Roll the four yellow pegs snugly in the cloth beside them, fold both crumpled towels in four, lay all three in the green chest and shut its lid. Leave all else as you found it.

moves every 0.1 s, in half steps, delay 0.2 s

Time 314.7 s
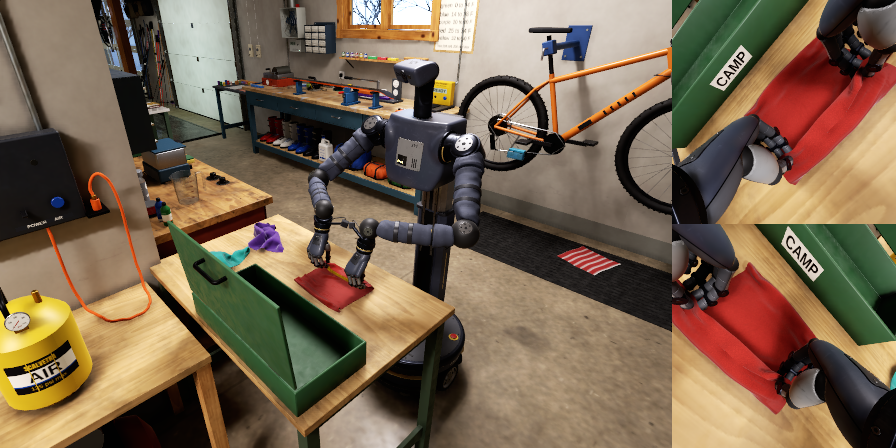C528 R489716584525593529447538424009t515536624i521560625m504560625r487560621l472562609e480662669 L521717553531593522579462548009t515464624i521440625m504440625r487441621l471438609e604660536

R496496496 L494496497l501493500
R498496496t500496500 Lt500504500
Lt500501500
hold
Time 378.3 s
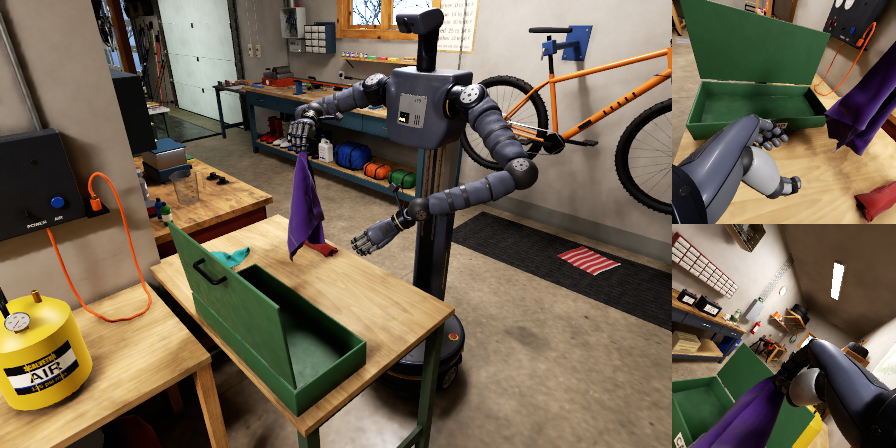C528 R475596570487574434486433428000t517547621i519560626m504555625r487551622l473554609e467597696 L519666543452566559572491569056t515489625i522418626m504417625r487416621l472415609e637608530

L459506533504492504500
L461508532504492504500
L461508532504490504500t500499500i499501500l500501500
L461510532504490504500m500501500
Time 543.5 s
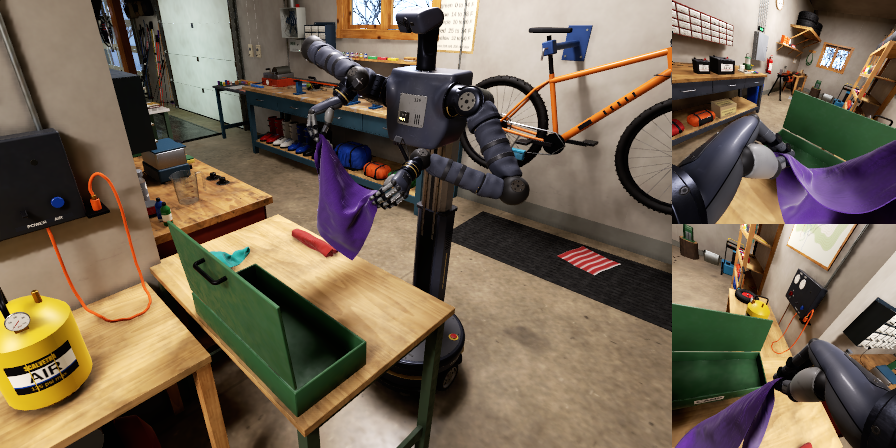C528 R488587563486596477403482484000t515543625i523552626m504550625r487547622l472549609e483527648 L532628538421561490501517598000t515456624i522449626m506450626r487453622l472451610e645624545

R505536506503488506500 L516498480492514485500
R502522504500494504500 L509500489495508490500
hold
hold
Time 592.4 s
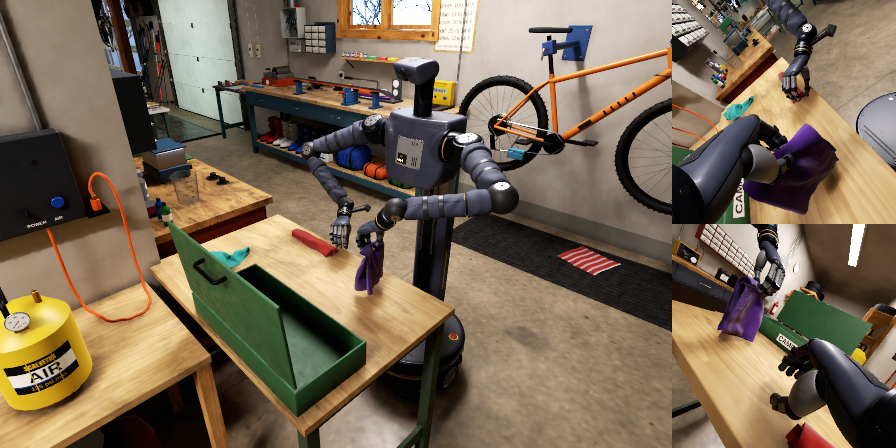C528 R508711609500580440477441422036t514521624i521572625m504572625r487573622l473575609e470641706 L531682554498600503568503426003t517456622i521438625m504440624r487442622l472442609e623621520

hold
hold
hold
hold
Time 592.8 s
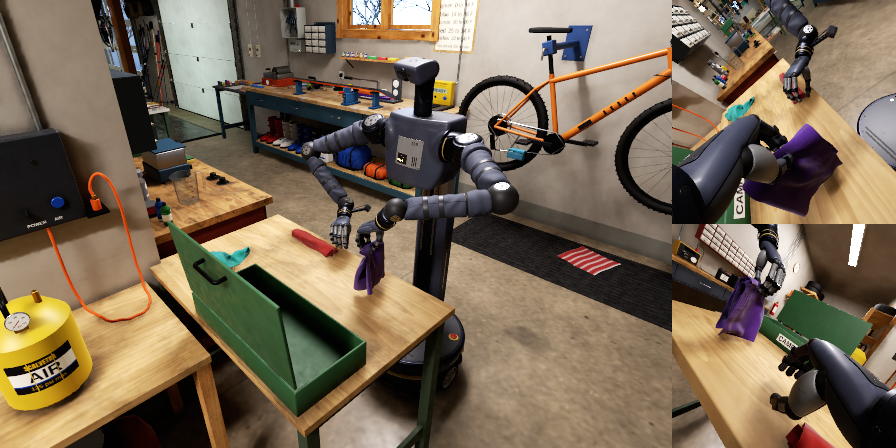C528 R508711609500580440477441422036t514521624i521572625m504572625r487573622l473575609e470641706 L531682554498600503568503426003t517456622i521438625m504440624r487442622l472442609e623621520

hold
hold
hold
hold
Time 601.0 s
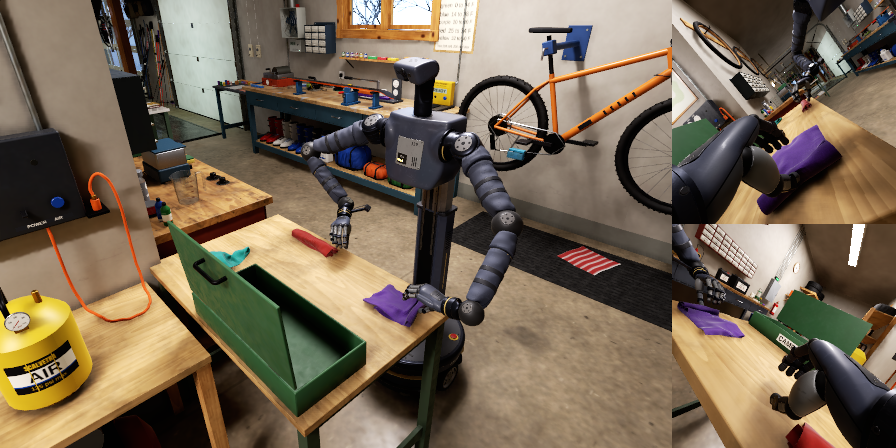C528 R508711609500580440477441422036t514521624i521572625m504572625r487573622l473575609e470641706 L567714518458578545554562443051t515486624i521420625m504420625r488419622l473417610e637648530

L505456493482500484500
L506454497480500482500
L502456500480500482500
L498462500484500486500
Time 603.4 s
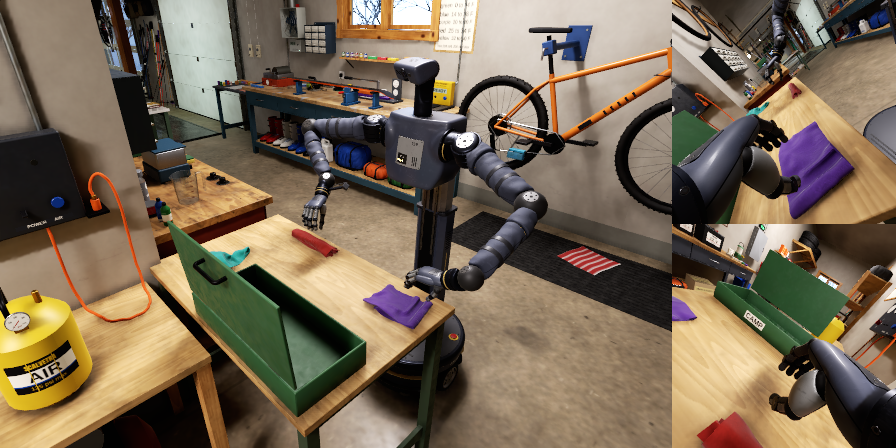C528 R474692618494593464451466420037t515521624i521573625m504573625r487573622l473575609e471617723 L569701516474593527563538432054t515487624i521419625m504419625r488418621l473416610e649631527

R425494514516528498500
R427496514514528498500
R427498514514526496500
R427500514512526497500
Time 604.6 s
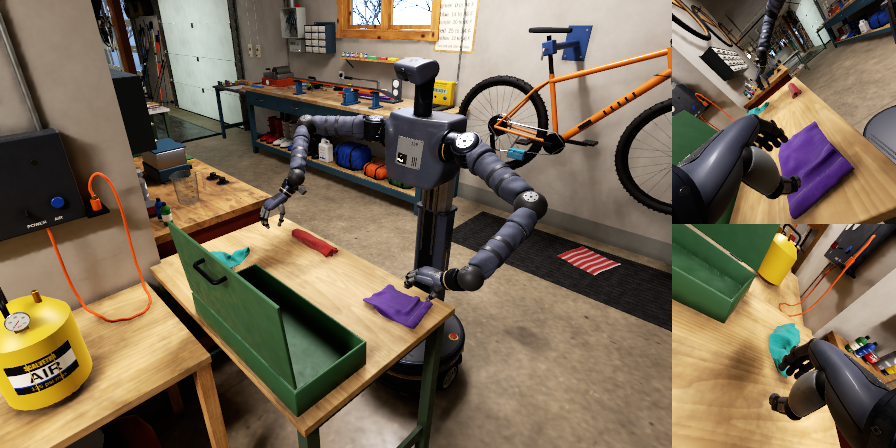C528 R429696627490599492413487453037t515521624i521573625m504573625r487573622l473575609e466612712 L569701516474593527563538432054t515487624i521419625m504419625r488418621l473416610e649631527

R476510505502510500500
R488504503
hold
R500500500500500500500
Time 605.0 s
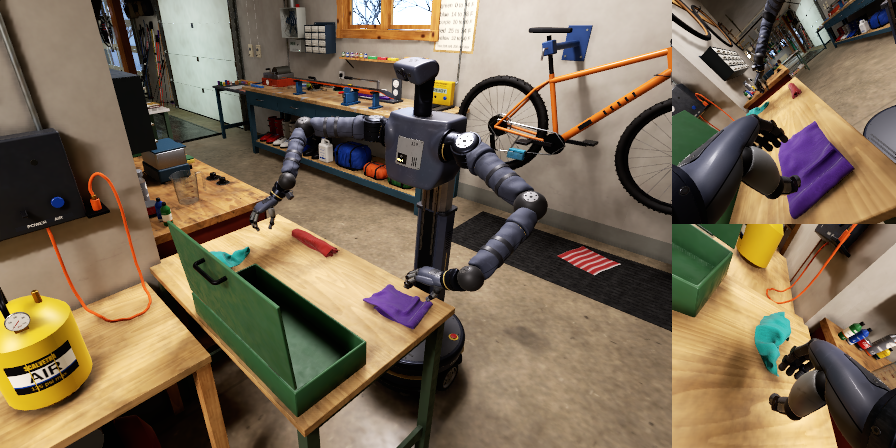C528 R421699629491599496408490461037t515521624i521573625m504573625r487573622l473575609e465613708 L569701516474593528563538432054t515487624i521419625m504419625r488418621l473416610e649631527

hold
R500500500t500499500i500501500m500501500r500501500l500501500
R494502499500504500500
R486504498500508498500t500498500i500503500m500503500r500503500l500503500
R475510495502516498500t500498500i500502500l500502500
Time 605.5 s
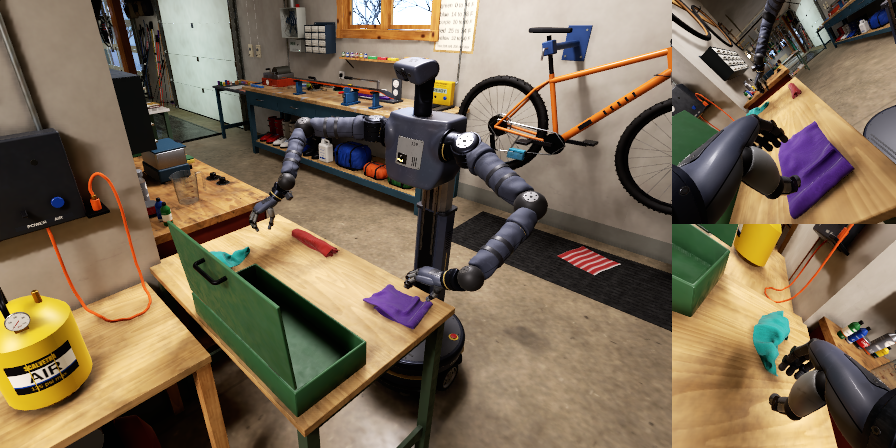C528 R420699628490599496408490462039t515520624i521574625m504574625r487574622l473576609e465613708 L569701516474593528563538432054t515487624i521419625m504419625r488418621l473416610e649631527

R463516492502524498500t500496500i500504500m500504500r500504500l500504500
R458522488502530496500e488510445
R457526489500532496500t500496500i500504500m500503500r500504500l500504500e489512441
R458526488500532498500t500497500m500503500e494514442
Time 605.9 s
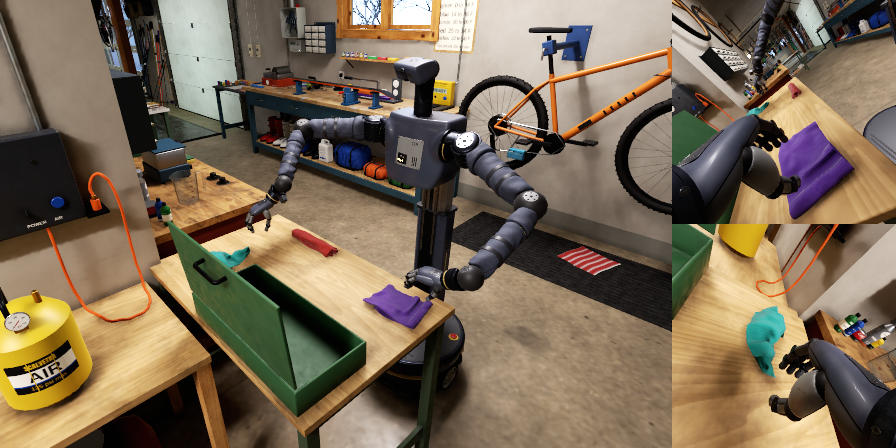C528 R413703627493600498403492478046t515517624i521577625m504578625r487578622l473580609e463615699 L569701516474593527563538432054t515487624i521419625m504419625r488418621l473416610e649632527

R461530490502532498500t500496500i500503500m500503500r500503500l500503500
R462534488502530498500i500503500m500503500r500503500
R466538488502528496500t500497500i500503500m500503500r500503500l500503500
R472540487500524498500
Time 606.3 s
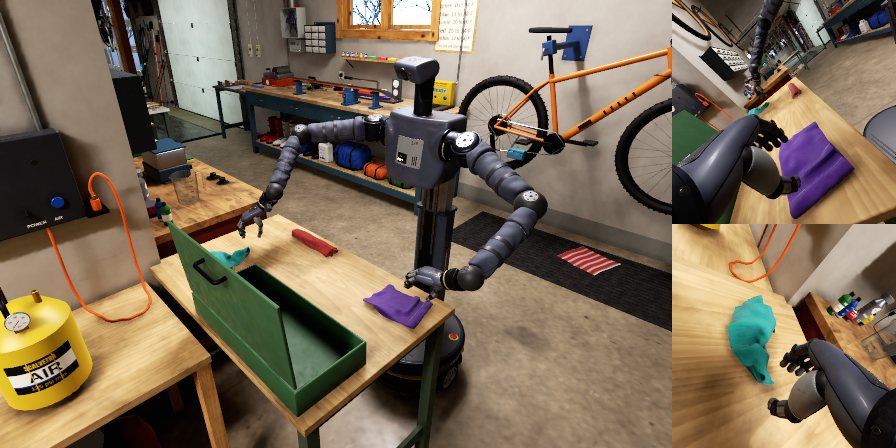C528 R405708625495600500400495499052t515513624i521580625m504581625r487581622l473583609e462619686 L569701516474593527563538432054t515487624i521419625m504419625r488418621l473416610e649631527

R479542490500520498500
R487542495500512500500
R496540498
R500532500
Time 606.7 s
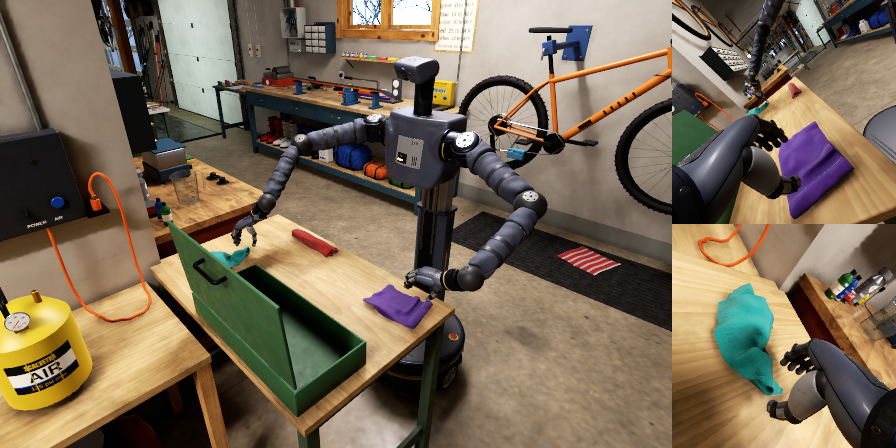C528 R400718622497600501401497516057t515511624i521583625m504583625r487583622l473586609e464627675 L569701516474593528563538432054t515487624i521419625m504419625r488418621l473416610e649631527

R500520500
R500508500
hold
hold
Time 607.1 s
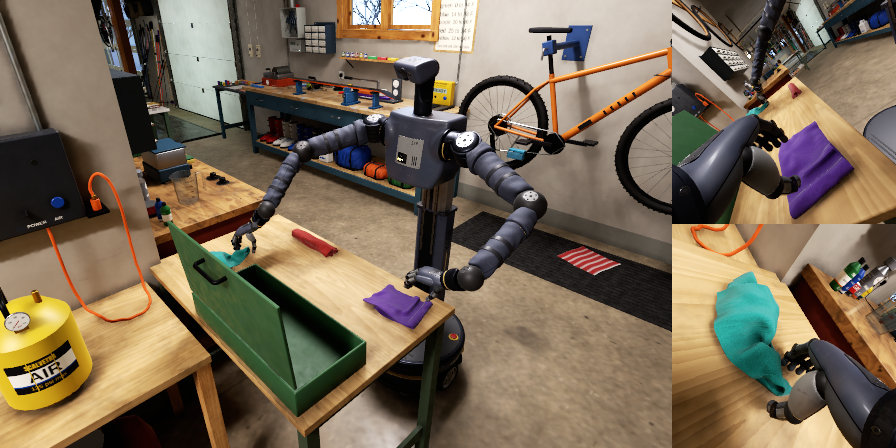C528 R400723622497600501401497516057t515511624i521583625m504583625r487583622l473586609e465631673 L569701516474593527563538432054t515487624i521419625m504419625r488418621l473416610e649631527

R501500506t500505500i500495500m500496500r500496500l500497500
R499502512t500506500m500495500r500495500l500496500
Ri500495500m500495500r500495500l500496500
Rt500504500i500495500m500495500r500495500l500496500
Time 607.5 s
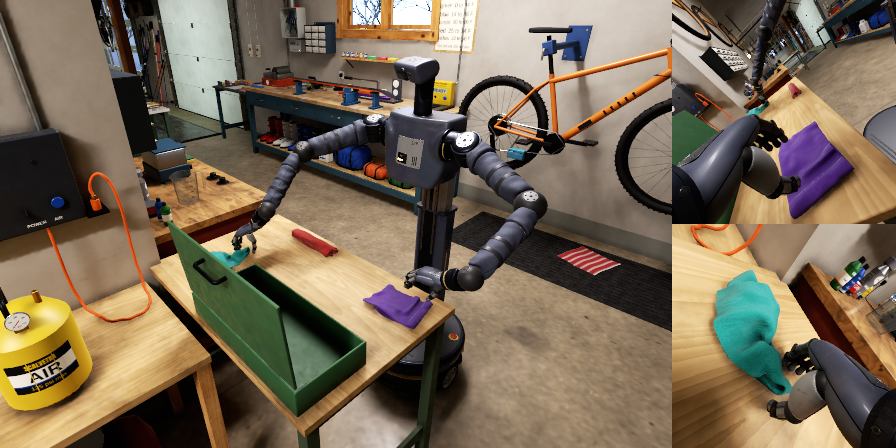C528 R400723624496600501401496516048t515515624i521579625m504579625r487579622l473582610e465631674 L569701516474593528563538432054t515487624i521419625m504419625r488418621l473416610e649631527

Rt500504500i500495500m500495500r500495500l500496500
Ri500495500m500495500r500495500
Rt500503500i500495500m500495500r500495500l500496500
Rt500503500i500496500m500495500r500495500
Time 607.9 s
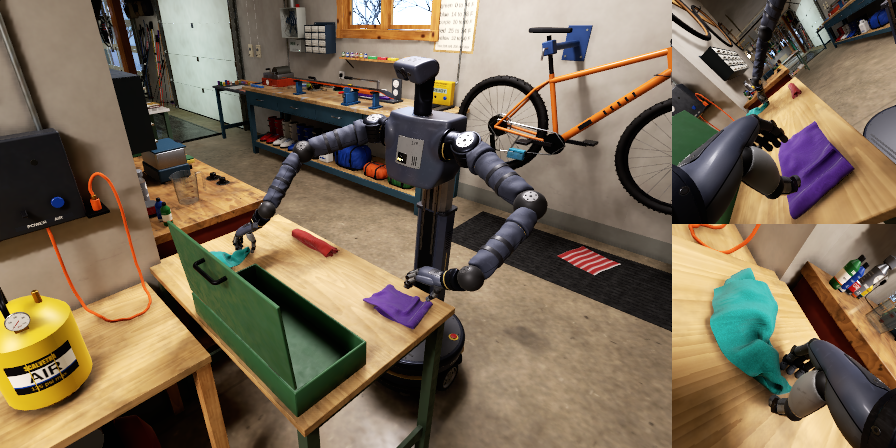C528 R400724624496600501401496516038t515520624i521573625m504573625r487573622l473578609e464631675 L569701516474593528563538432054t515487624i521419625m504419625r488418621l473416610e649631527

Rt500503500i500496500m500495500r500495500l500497500
Rt500504500i500496500m500495500r500495500l500496500
Rt500504500i500496500m500495500r500495500
Rt500504500i500496500m500495500r500495500l500496500
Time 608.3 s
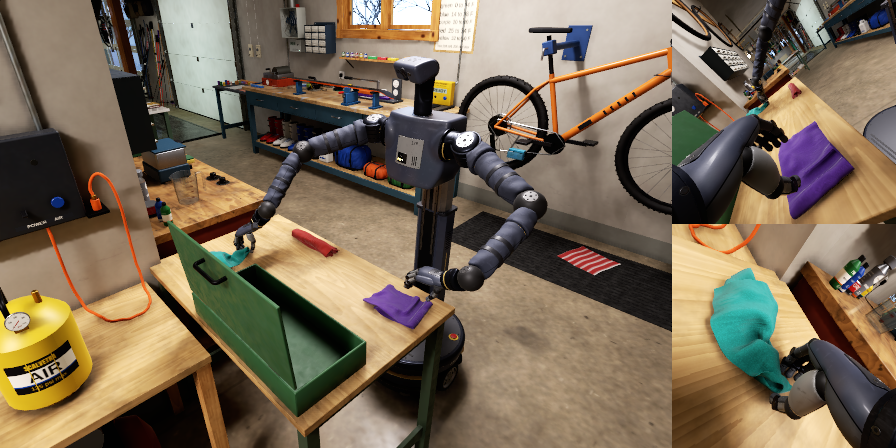C528 R400724624496600501401496516030t515523624i521568625m504568625r487568622l473574609e464631675 L569701516474593528563538432054t515487624i521419625m504419625r488418621l473416610e649631527

Rt500504500i500496500m500495500r500495500l500496500
Rt500504500i500496500m500494500r500495500l500495500
Rt500504500i500495500m500494500r500495500l500495500
Rt500504500i500495500m500494500r500495500l500495500
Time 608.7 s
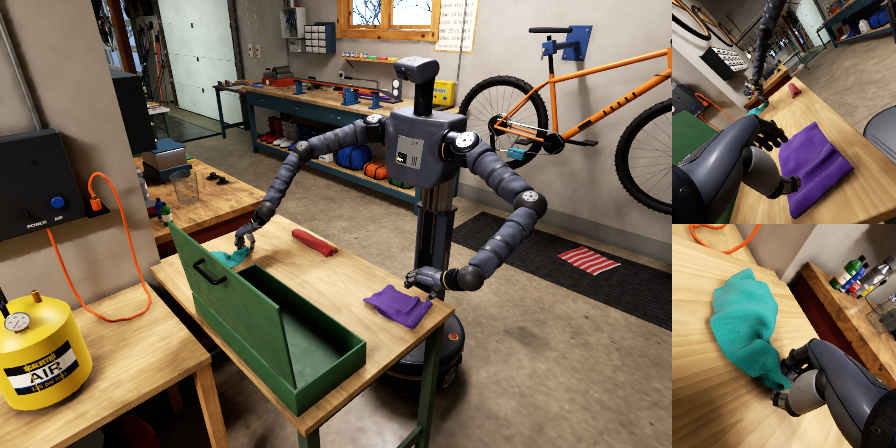C528 R400724624496600501401496516020t515527624i521563625m504561626r487562622l473569610e464631675 L569701516474593528563538432054t515487624i521419625m504419625r488418621l473416610e649631527

Rt500504500i500495500m500494500r500494500l500495500
Rt500504500i500495500m500494500r500494500l500494500
Rt500504500i500495500m500494500r500494500l500494500
Rt500505500i500495500m500494500r500494500l500494500
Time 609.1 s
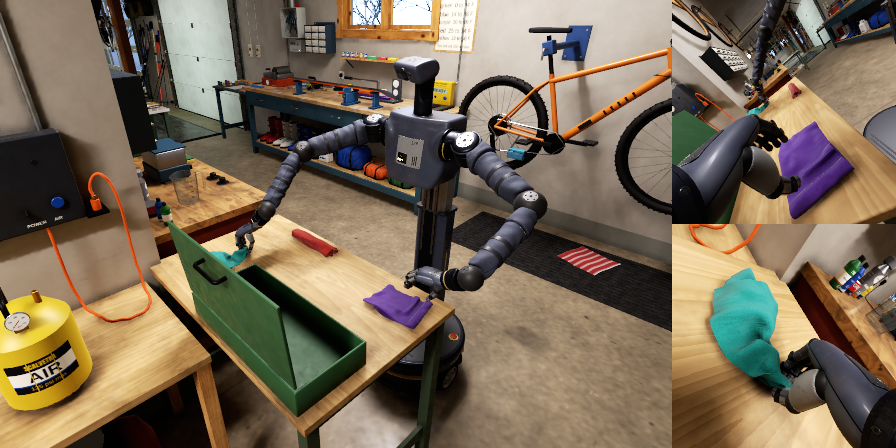C528 R400724624496600501401496516009t515532624i521557625m504554626r487555622l473562610e464631675 L569701516474593528563538432054t515487624i521419625m504419625r488418621l473416610e649631527

Rt500505500i500495500m500495499r500494500l500494500
Rt499505500i500494499l500494500
Rt499505500i500494499l500494500
Rt499507500l500494500
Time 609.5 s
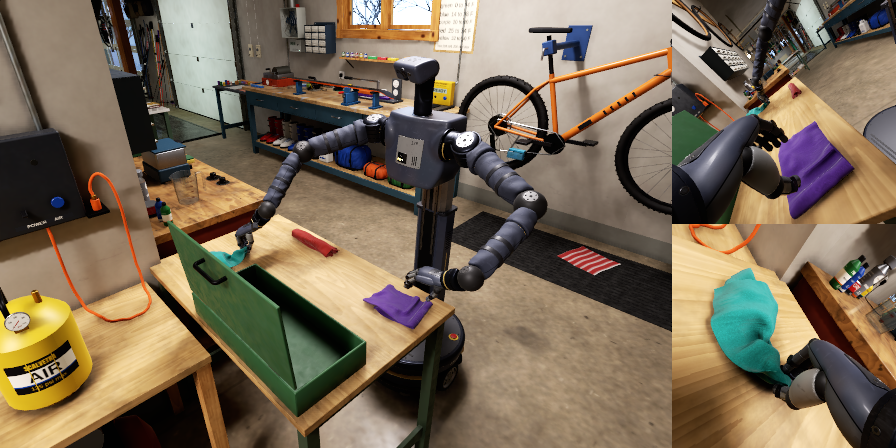C528 R400723624496600501401496516000t515536625i521551626m503549626r487547622l473554610e464631675 L569701516474593528563538432054t515487624i521419625m504419625r488418621l473416610e649631527

Rt500508500
Rt500510497i499495498m501496499
Rt502522491i498488495m501493497
Rt504532485i497482492m501490495
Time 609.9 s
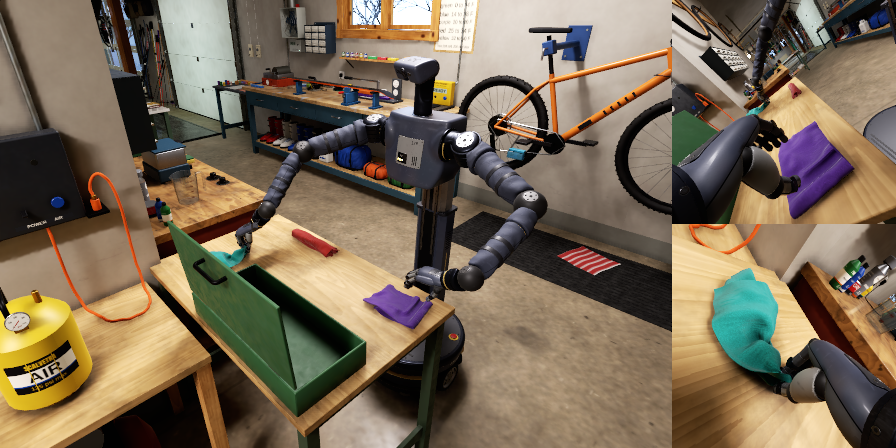C528 R400723624496600501401496516000t515538626i522551626m503549626r487547622l472549610e464631675 L569701516474593528563538432054t515487624i521419625m504419625r488418621l473416610e649631527

Rt504535483i497480491m501490494
hold
hold
R500494500e498488498 L500494500
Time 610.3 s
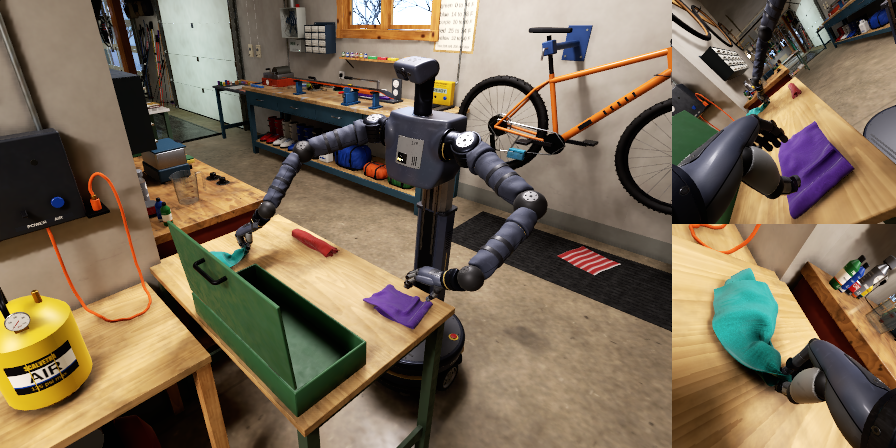C528 R400723624496600501401496516000t514541625i522549625m502548626r487547622l473549610e464631675 L569701516474593528563538432054t515487624i521419625m504419625r488418621l473416610e649631527

R500484500e498476498 L500482500e502484500
R500470500e500468500 L500470500e500470500
R500458502e500458502 L502460500e500460500
R500450502e498452504 L502450502e502454500
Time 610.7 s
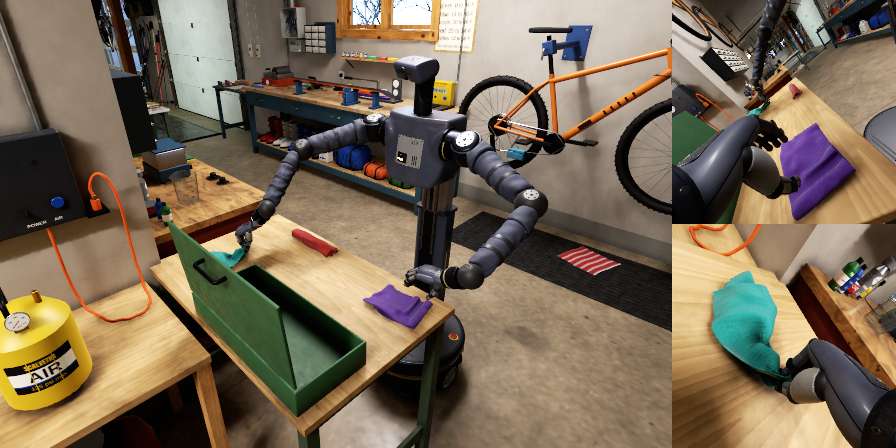C528 R400719624496600501401496516000t514541625i522549625m502548626r487547622l473549610e464627674 L569696516474593528563538432054t515487624i521419625m504419625r488418621l473416610e649628527

R500450500e498454504 L500450502e504454500
R500456500e498458504 L500456500e502460500
R500466500e500466502 L500466500e498466500
R500466500e500464500 L500464500e498466500
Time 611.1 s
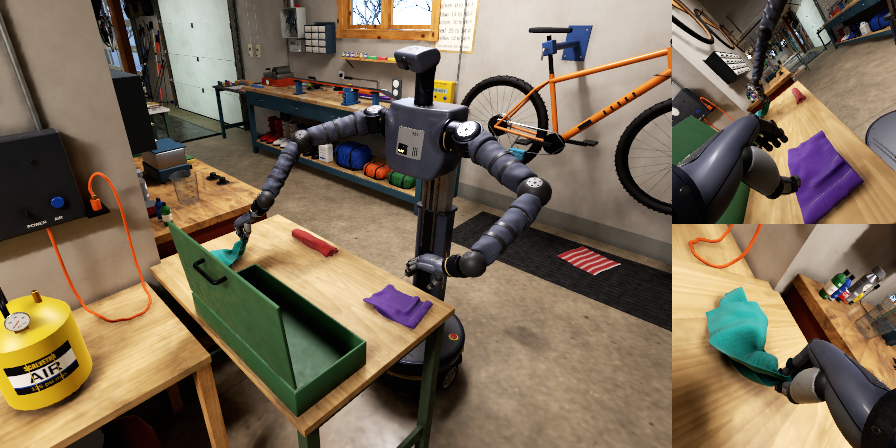C528 R400710624496600501401496516000t514541625i522549625m502548626r487547622l473549610e464617675 L569687516474593527563538432054t515487624i521419625m504419625r488418621l473416610e650618527

R500464500e500462500 L500464500e498464500
R500464500e500464500 L500464500e498464500
R500462500e500462502 L500462500e500464500
R502466500e500466500 L500466500e500466500
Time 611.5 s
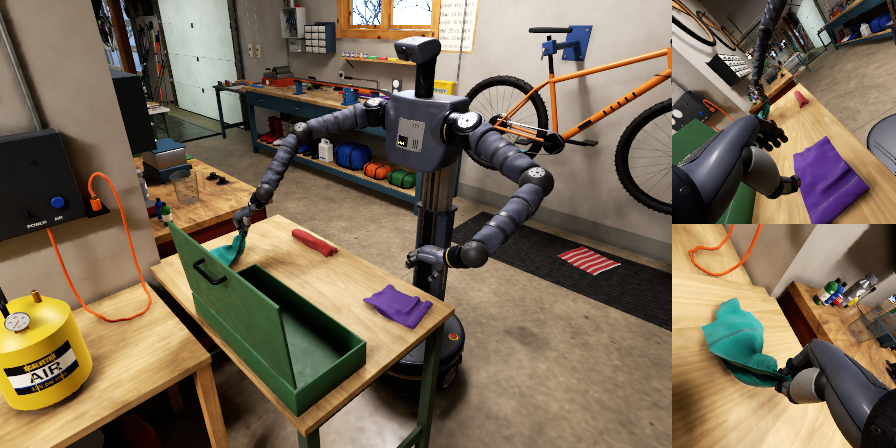C528 R400701624496600501401496516000t514541625i522549625m502548626r487547622l473549610e464609675 L569678516474593528563538432054t515487624i521419625m504419625r488418621l473416610e650611527

R500468500e500466500 L500468500e498466500
R500466500e500466502 L500466500e498466500
R500462500e500464502 L500464500e500466500
R500464502e500464500 L502466502e500466500
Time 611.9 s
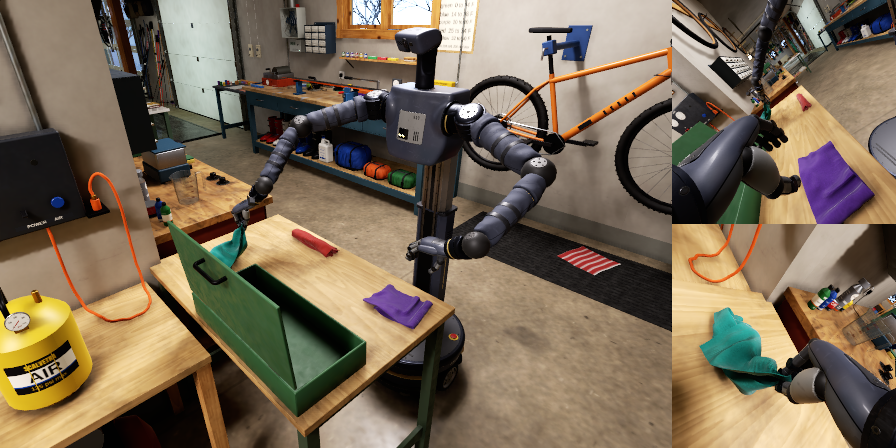C528 R400693624496600501401496516000t514541625i522549625m502548626r487547622l473549610e464602675 L569671516474593528563538432054t515487624i521419625m504419625r488418621l473416610e650603527

R500464502e500464500 L500464502e500464500
R500464500e500464500 L500462500e498464500
R500468500e502466498 L500466500e496464500
R500478500e503472494 L500478500e494470501
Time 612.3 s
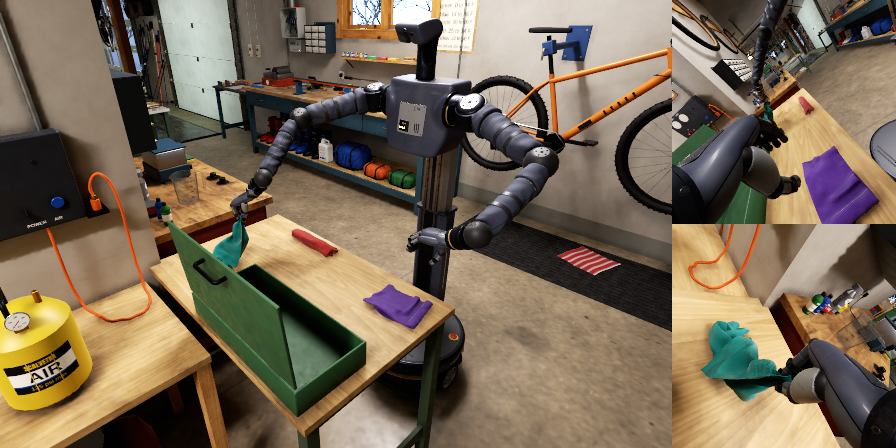C528 R400686624496600501401496516000t514541625i522549625m502548626r487547622l473549610e464594675 L569664516474593528563538432054t515487624i521419625m504419625r488418621l473416610e650595527

hold
R500498500
hold
L500496500
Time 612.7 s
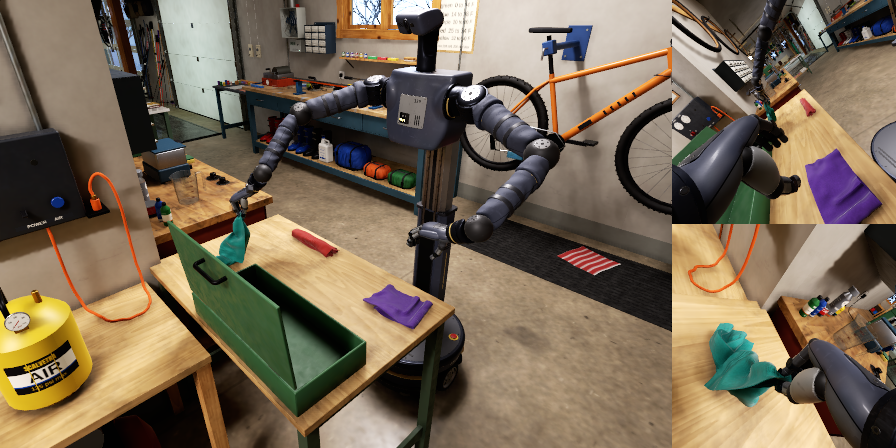C528 R400684624497600501401496516000t514541625i522549625m502548626r487547622l473549610e464590674 L569661516474593528563538432054t515487624i521419625m504419625r488418621l473416610e649592527

hold
hold
hold
hold
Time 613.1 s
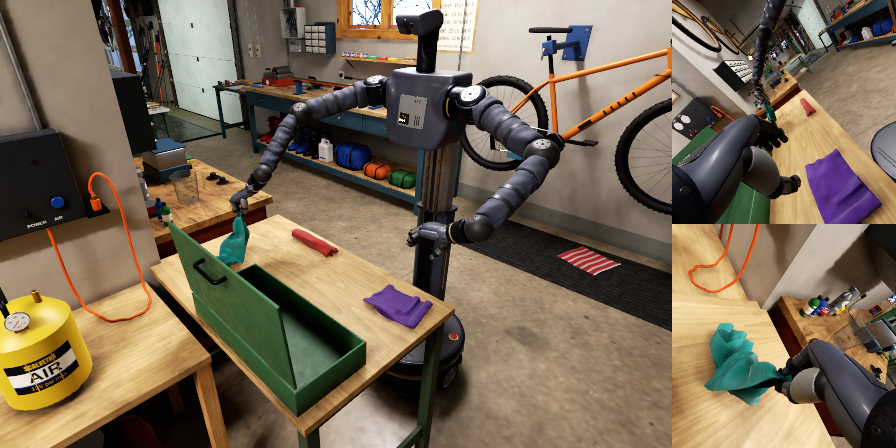C528 R400684624496600501401496516000t514541625i522549625m502548626r487547622l473549610e464590674 L569661516474593528563538432054t515487624i521419625m504419625r488418621l473416610e649591527

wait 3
R502490502498498500500 L496498502502498500500
R504478502498496500500 L492498505504494498500
R504458504498494502500 L487496509505488493500
R509442505498490502500 L483494514507484489500l500501500
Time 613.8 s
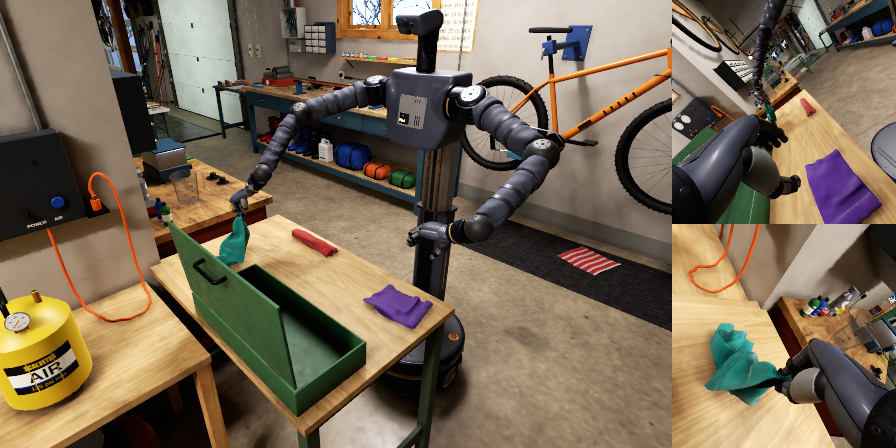C528 R400681624496600500401496515000t514541625i522549625m502548626r487547622l473549610e464588676 L568661516474592528565538434054t515487624i521419625m504419625r488418621l473416610e649591527

R513430505496488504500e489450545 L478492517509480489500
R514426502496488504500 L476492517509478489500
R516424500496488504500 L476492517511478487500
R518426500496488502500 L476494517511478487500i500501500m500501500
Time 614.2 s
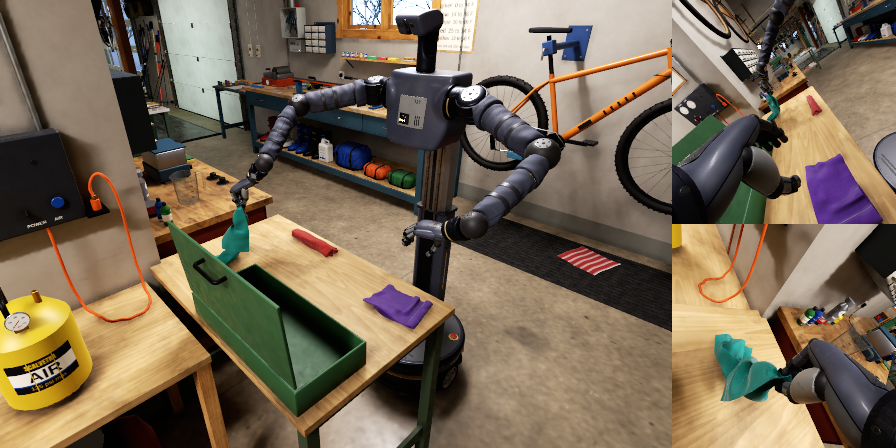C528 R402667625493600498400493507000t514541625i522549625m502548626r487547622l473549610e462579686 L564659520478593531576536446054t515488624i521419625m504419625r488418621l473417610e650590527

R518428500496488502500 L474494517511478489500
R520430498496486504500 L474494517509478489500
R522432496496486504500e506468540 L476494519509478487500e502494500
R524434495496488504500e506468536 L478496519511478487500t500499500e500492498
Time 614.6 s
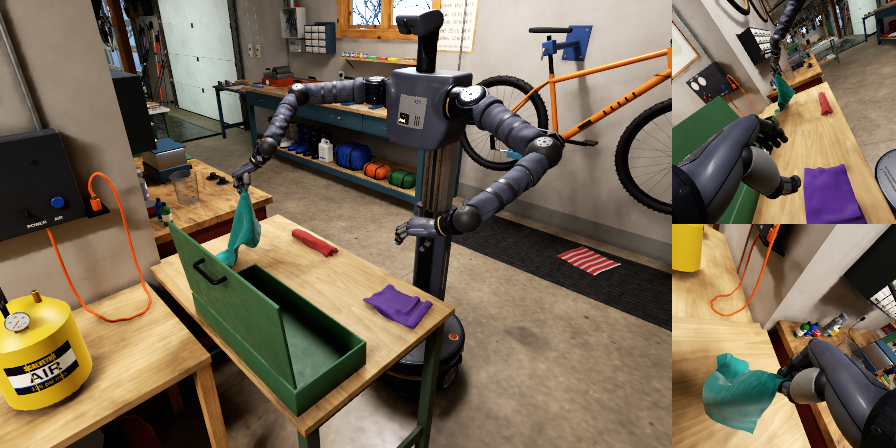C528 R406652624490599494401490497000t514541625i522549625m502548626r487547622l473549610e462572697 L558658524481592535587532463053t515488624i521419625m504419625r488418621l473417610e650589527

R526436495496488502500e508474533 L478496517511476489500
R526438495496486502500e510478539 L475496515511476489500
R526438495496484504500e510482535 L475498515511478487500
R528440495496484504500e509486531 L478500517509478487500
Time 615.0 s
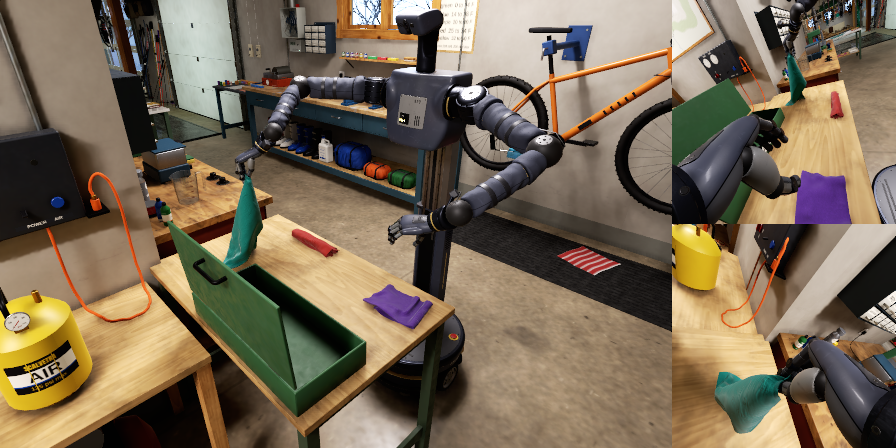C528 R411638623488599490402487488000t514541625i522549625m502548626r487547622l473549610e464566704 L553657527484591539595525481053t515487624i521419625m504419625r488418621l473417610e650588526

R531440491496484502500e512482533 L478498519511478491500
R537438488494482503500 L478500517513478493500
R543438485496482504500 L479502514514478496500
R546438483496482504500 L479500514514478498500
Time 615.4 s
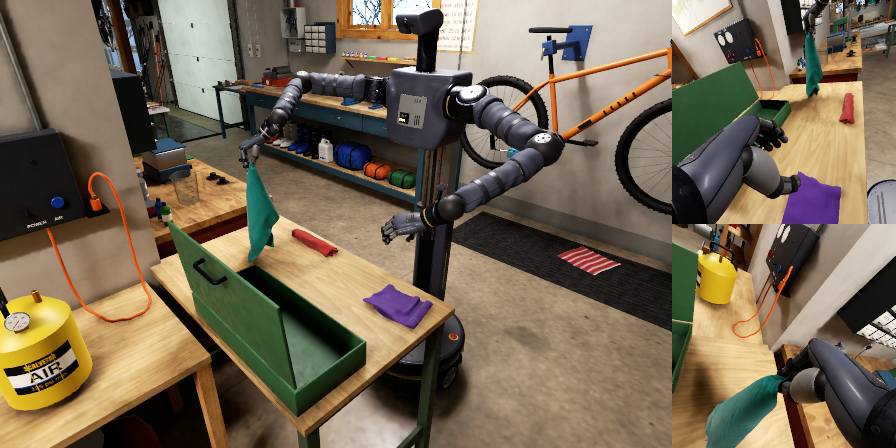C528 R417626621487598486404484478000t514542625i522549625m502548626r487547622l473549610e466563711 L549657531485589544598519497053t515487624i521419625m504419625r488418621l473417610e649588526

R548440479496482502500 L482502516516478500500
R550444476496482502500 L482502516516476500500
R551448474496482504500 L482502516516476500500
R551450474496482504500e504478502 L479502514516478500500
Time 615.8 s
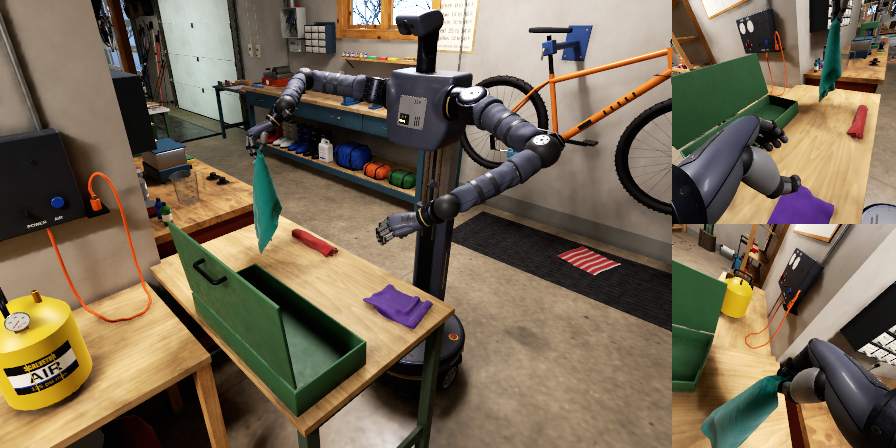C528 R427613617486597482408481466000t514542624i522548625m502548626r487547622l473549610e468560715 L544657534478583550597517515053t515487624i521419625m504419625r488418621l473417610e648588526

R551452472496482502500e502480498 L480504516516478500500
R551456468496482502500e499484494 L482506516514476498500
R551464466496482502500 L482506516514478498500
R548468465496482504500 L480504516516478500500
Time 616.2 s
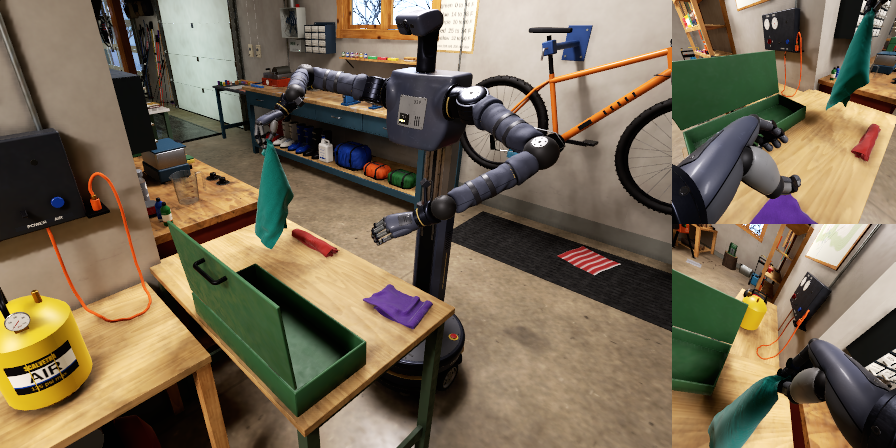C528 R438602611486596477414477454000t514542624i522548625m502548626r487547622l473549610e468557715 L539658538469577555593514534053t515487624i521419625m504419625r488418621l473417610e647589526

R546472463496482502500 L482504516516478500500
R546474461494482503500 L482506516516476500500
R548474459494482503500 L481506514514476500500
R548476459496482500500e495482472 L482506516516478498500
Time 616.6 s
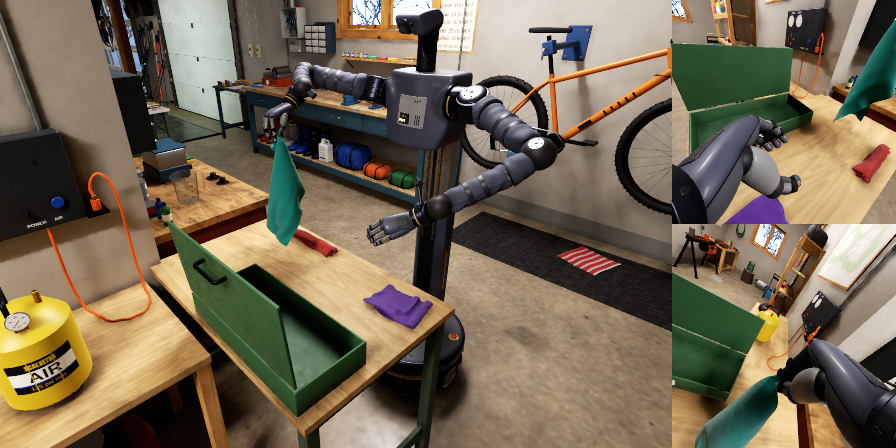C528 R449595603487595473422473444000t513542624i522548625m502548626r487547622l473549610e467554711 L535659541459571558586508550053t515487624i521419625m504419625r488418621l473417610e645590525

R549478454496480500500e495478468 L482508516516478498500e486512498
R551480452494480503500e494482464 L484508516516478500500e492524503
R553484450494482503500e494486460 L484510518516478500500r500501500e497528506
R553484450494482503500e493486456 L482506516514476500500e495530507
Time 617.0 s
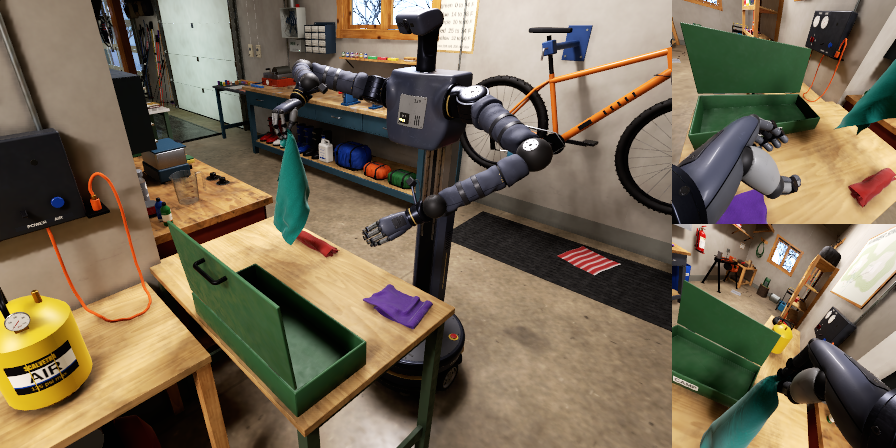C528 R459591593490594468431470434000t513542624i522548625m502548626r487547622l473549610e466550704 L530660545450564558576501565053t515487624i521419625m504419625r488418621l473417610e642592525

R549488452496482500500 L486508516514478498500e497532510
R543492455496484500500 L485508514514482498500
R533496466496490500500 L489506509510486501500
R520498480498494500500 L493504507504492502500
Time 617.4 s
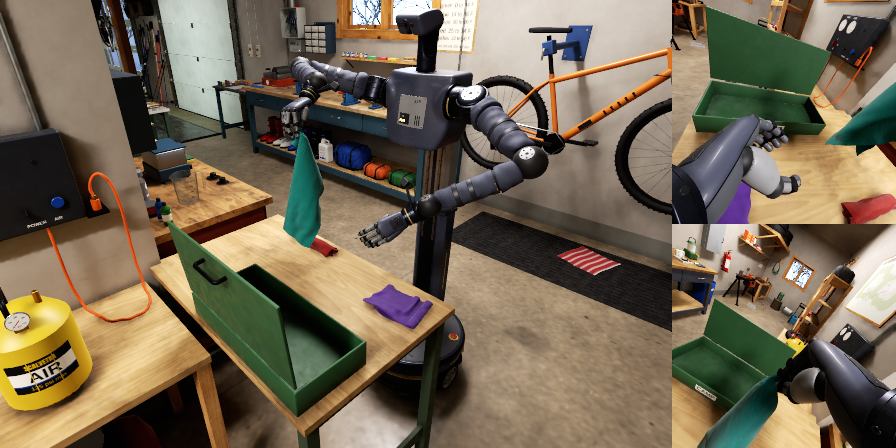C528 R472587581493593463441467426000t513542624i522548625m502549626r487547622l473549610e465548695 L526662548440557556563491577053t515487624i521419625m504419625r488419622l473417610e641598527

R509498491 L498502504502496500500
hold
R500500502
hold
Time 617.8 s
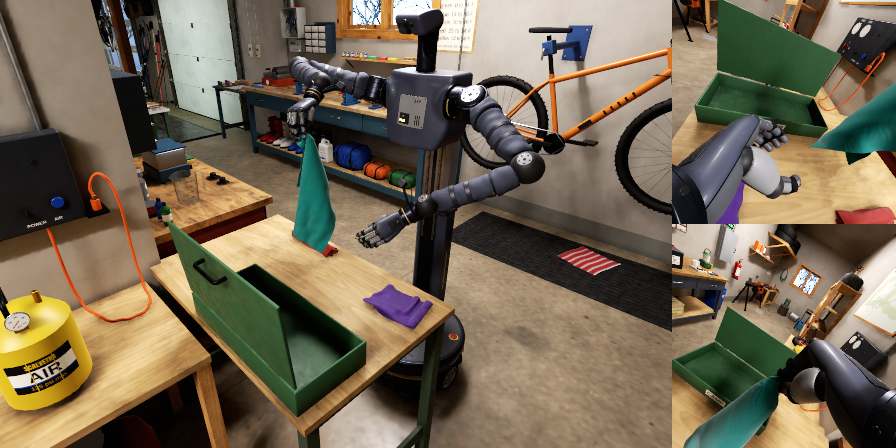C528 R474587578494593463443466425000t513542624i522548625m502549626r487547622l473549610e465547692 L525662549437556555560490579053t515487624i521419625m504419625r488419622l473417610e641600527

hold
hold
hold
hold
